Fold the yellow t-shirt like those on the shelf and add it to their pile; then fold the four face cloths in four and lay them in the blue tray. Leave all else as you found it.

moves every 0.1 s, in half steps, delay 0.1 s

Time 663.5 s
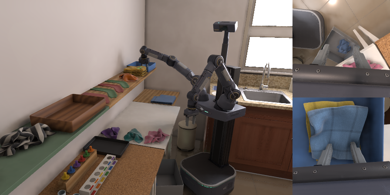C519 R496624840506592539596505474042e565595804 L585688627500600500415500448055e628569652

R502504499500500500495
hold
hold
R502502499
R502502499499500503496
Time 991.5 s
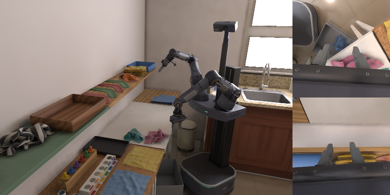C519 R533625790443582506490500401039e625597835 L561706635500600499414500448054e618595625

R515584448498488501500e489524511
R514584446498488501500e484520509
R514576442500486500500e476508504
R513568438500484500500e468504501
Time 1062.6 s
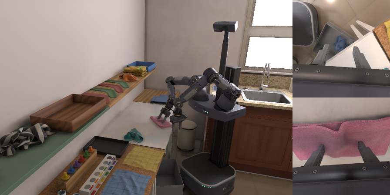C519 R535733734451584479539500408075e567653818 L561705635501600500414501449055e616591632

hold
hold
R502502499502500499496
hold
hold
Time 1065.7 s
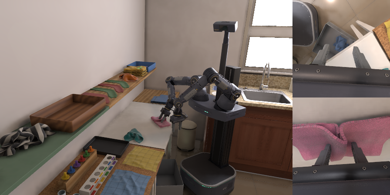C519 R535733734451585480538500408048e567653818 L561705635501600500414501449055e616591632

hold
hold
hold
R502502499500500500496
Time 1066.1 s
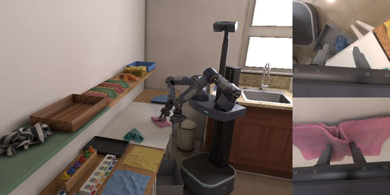C519 R535733734451585480538500408039e567653818 L561705635501600500414501449055e616591632

hold
hold
hold
R502500499500500500496
hold
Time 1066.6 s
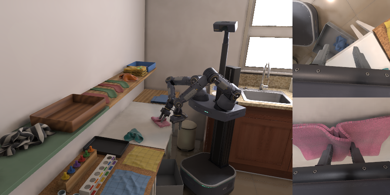C519 R535733734451585480538500408036e567653818 L561705635501600500414501449055e616591632

hold
hold
R503502501500500500495
hold
hold
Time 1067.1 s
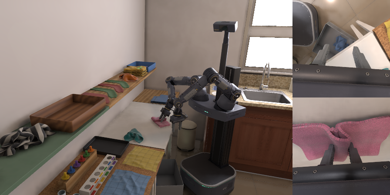C519 R535733734451585480538500408031e567653818 L561705635501600500414501449055e616591632

hold
R502500499500500500496
hold
hold
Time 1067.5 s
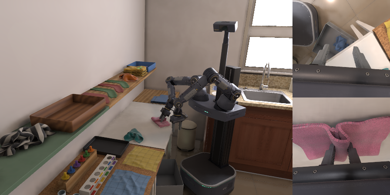C519 R535733734451585480538500408028e567653818 L561705635501600500414501449055e616591632

hold
R502502499500500500495
hold
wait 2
R504500498500500500495
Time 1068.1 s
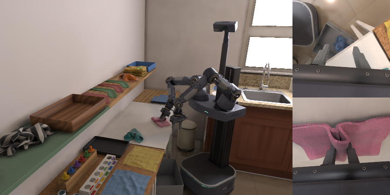C519 R535733734451585480538500408024e567653818 L561705635501600500414501449055e616591632

hold
hold
hold
R503502501499500498494
hold
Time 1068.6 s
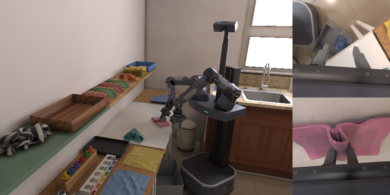C519 R535733734451584480538500407018e567653818 L561705635501600500414501449055e616591632

hold
R502502499502500499500
R502502499502500499492
hold
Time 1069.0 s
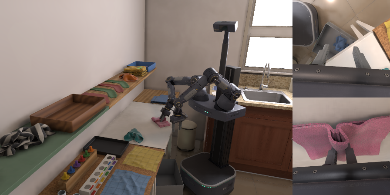C519 R535732734451585480538500408015e567653818 L561705635501600500414501449055e616591632

hold
hold
R504502500500500500492
hold
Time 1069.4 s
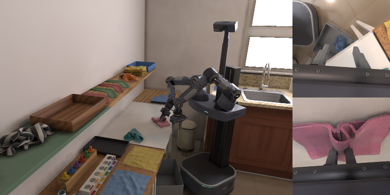C519 R535732734451585480538500408014e567653818 L561705635501600500414501449055e616591632

R503504501500500500493
R503504501502500499493
R503504501502500499493
hold
hold
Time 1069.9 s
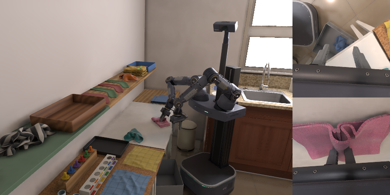C519 R535732734451585480538500408013e567653818 L561705635501600500414501449055e616591632

R503464503e493466503
R502426506e490432507
R500402504500500500494e491410508
R498398505500500500494
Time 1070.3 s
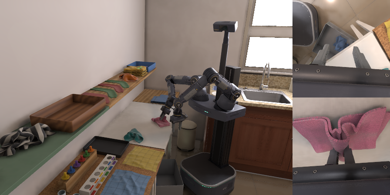C519 R535721735451585480538500408011e566642819 L561705635501600500414501449055e616591632

R500400504500500500494
R499402509
R501408528500506500500e531400517
R501414548500512500500e551400524
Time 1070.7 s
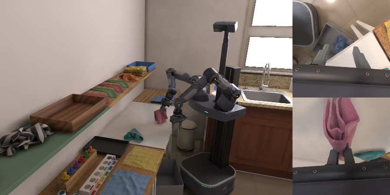C519 R534703736451585480538500407011e569622821 L561705635501600500414501449055e616591632

R502418560500516500500e567402526
R503420564500518500500e579402523
R503420564500518500500e587400515
R503420564501516502500e596402507
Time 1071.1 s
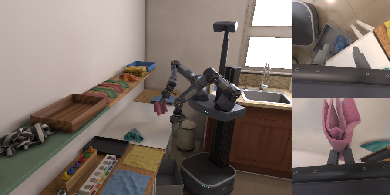C519 R535684750449585486526500403011e585602826 L561705635501600500414501449055e616591632

R503418564501516502500
R503418562500518500500
R503418562500518500500e601446496
R503418564500518500500e596474507
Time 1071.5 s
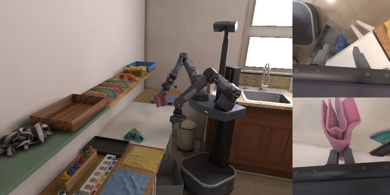C519 R535668763448585492515500401011e607585825 L561705635501600500414501449055e616591632

R504418566500518500500e587498515
R503420564500518500500e572510517
R503420564500518500500e562516517
R501418565501518502500e551516513
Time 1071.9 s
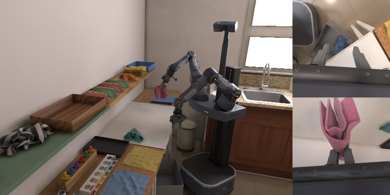C519 R535652776447585498503500400011e623587829 L561705635501600500414501449055e616592632

R497412560501516502500e538510508
R493408555500514500500e524502501
R490404552500514500500e514496496
R489406550500514500500e508490492
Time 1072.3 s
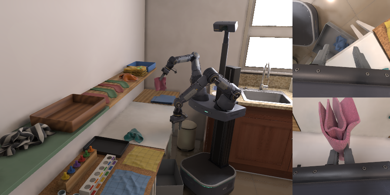C519 R534633788447585503493499400011e629588830 L561705635501600500414501449055e616592632

R490402552502514499500e502484488
R490404552502512499500e496480486
R490404552501512502500e494478485
R490404552501514502500e490474482
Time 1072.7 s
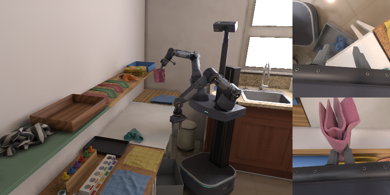C519 R531616797448585507486500401011e629585828 L561705635501600500414501449055e616591632

R490402552501514502500e486470478
R489402550500514500500e482466473 L502500499
R491404550502514499500e479464470
R493408549503514501500e476464469
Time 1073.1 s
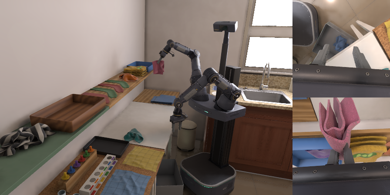C519 R528594809449585512477500403010e626579823 L561706635501600500414501449055e616592632

R496440532
hold
R503496501500502500500
hold
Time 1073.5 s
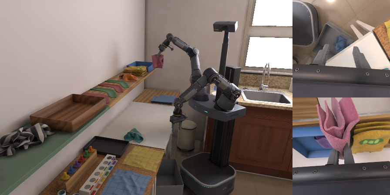C519 R527587813449585514473500404010e624576820 L561706635501600500414501449055e616592632

hold
hold
hold
hold
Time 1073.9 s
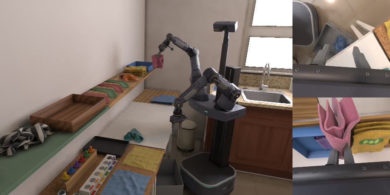C519 R527587813449585514473500404010e624576820 L561706635501600500414501449055e616592632

R504498498500502500500
hold
hold
R504498500
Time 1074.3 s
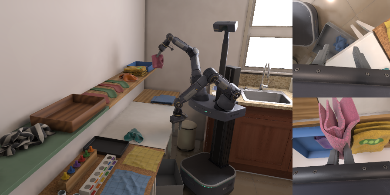C519 R527587813449585514473500404010e623576820 L561706635501600500414501449055e616592632

hold
hold
hold
hold
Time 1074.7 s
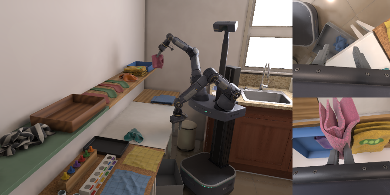C519 R527587813449585514473500404010e624576820 L561706635501600500414501449055e616592632

hold
hold
hold
hold
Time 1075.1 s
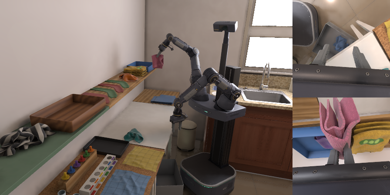C519 R527587813449585514473500404010e624576820 L561706635501600500414501449055e616592632

hold
hold
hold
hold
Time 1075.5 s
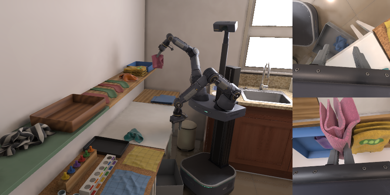C519 R527587813449585514473500404010e624576820 L561706635501600500414501449055e616592632

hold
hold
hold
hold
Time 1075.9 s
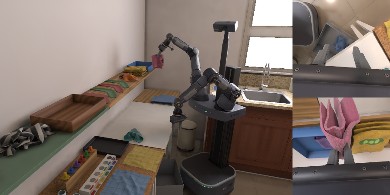C519 R527587813449585514473500404010e624576820 L561706635501600500414501449055e616592632

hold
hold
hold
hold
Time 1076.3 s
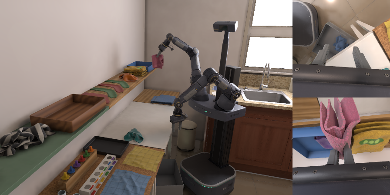C519 R527587813449585514473500404010e624576820 L561706635501600500414501449055e616592632

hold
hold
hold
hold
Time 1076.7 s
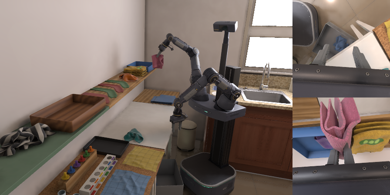C519 R527587813449585514473500404010e624576820 L561706635501600500414501449055e616592632

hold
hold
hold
R481494532502502504500
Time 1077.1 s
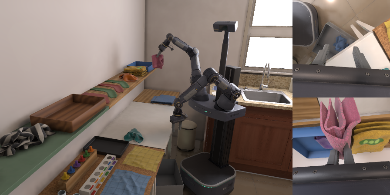C519 R527587813449585514473500404010e624576820 L561706635501600500414501449055e616592632

R458490564503502507500
R445488584502502510500e466506502
R446488582503502512500e461512506
R446488582503502512500e457512505
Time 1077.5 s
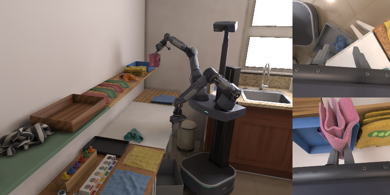C519 R517585828445582515472499404010e617577820 L561706635501600500414501449055e616592632

R445488580505502511500e449512502
R441498565
R435510547
R432516535
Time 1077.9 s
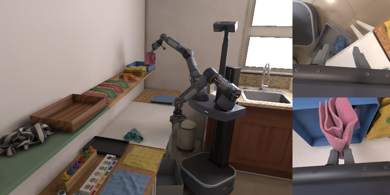C519 R503586842441579517472500404010e605580820 L561706635501600500414501449055e616592632

R434518533
R434518535
R438520533
R462528527499500503500
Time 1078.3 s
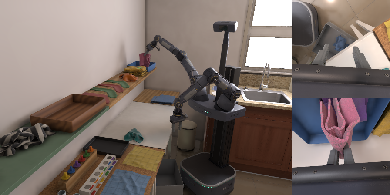C519 R490590849441579516472500404010e588585817 L561706635501600500414501449055e616592632

R491534519495502504500
R509538520493502503500
R510536518493500503500
R509538520490500502500
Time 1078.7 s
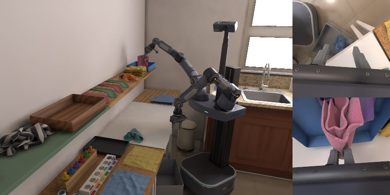C519 R490598853440579513473495404010e590589821 L561705635501600500414501449055e616591632

R509534522488500503500
R511532526486502504500
R513530525487502505500
R513532529486500504500
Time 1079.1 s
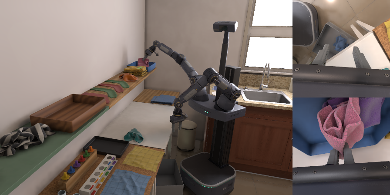C519 R491606858438578507472486405010e592594825 L561706635501600500414501449055e616592632

R515532535486500504500
R513534536486500504500
R516532537487500505500
R514528533489500505500
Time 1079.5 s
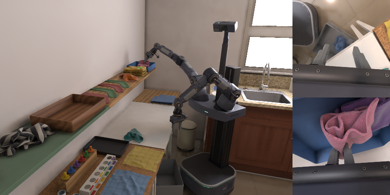C519 R493612865436577500473478406010e593599829 L561706635501600500414501449055e616592632

R514526533493500503500
R511522530494500501500
R512522528494500501500
R509514516
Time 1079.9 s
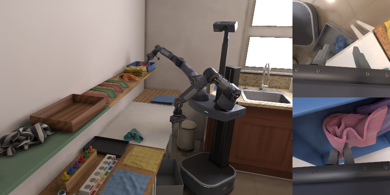C519 R495618872435576496473473408010e591603830 L561706635501600500414501449055e616592632

R508504508
hold
hold
hold
hold
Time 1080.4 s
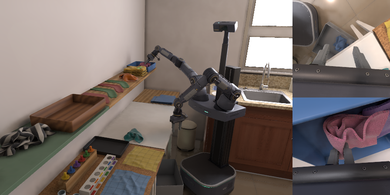C519 R496618873435576496473473408010e591604830 L561706635501600500414501449055e616592632

hold
hold
R503498497500500500510
hold
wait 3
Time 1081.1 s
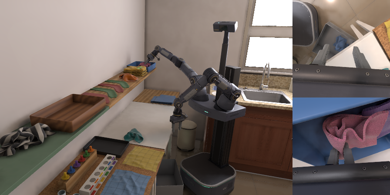C519 R495618872435576497473473408017e591604830 L561706635501600500414501449055e616592632

hold
R504498498499500503510
hold
R504498500500500500500
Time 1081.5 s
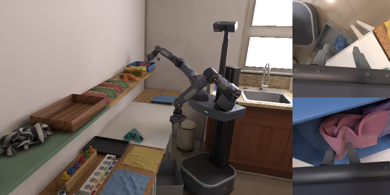C519 R495618872435576496473472408030e591604830 L561706635501600500414501449055e616592632

hold
R507492501500500500503
R515484504
R521478508
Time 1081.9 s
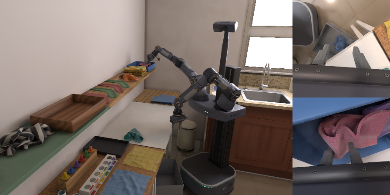C519 R496618873435576496473472408033e591603830 L561706635501600500414501449055e616592632

R524478509
R525474509502500499504
R528468505504500498500
R531462506506500499500
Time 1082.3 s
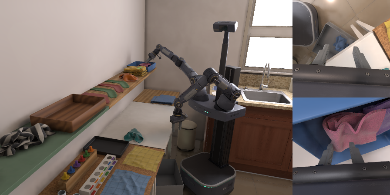C519 R501612875435576497473473407037e592601829 L561706635501600500414501449055e616592632

R531460506508500499500
R530456489511498495505
R528450458512494488500
R525442431515490485504
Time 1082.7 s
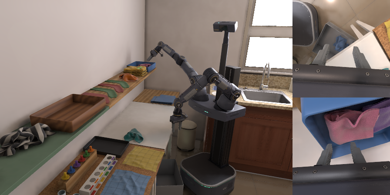C519 R506604873438579501474481405042e596595828 L561706635501600500414501449055e616592632

R523438421518490481500
R523442421518490481504
R523442423516490482500
R522452439514492487500
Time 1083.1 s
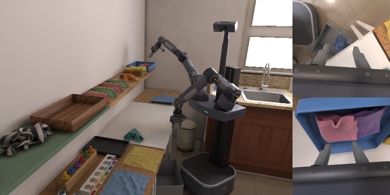C519 R510593858447585507478494403050e599584822 L561706635501600500414501449055e616592632

R514472466
hold
L503498501
hold
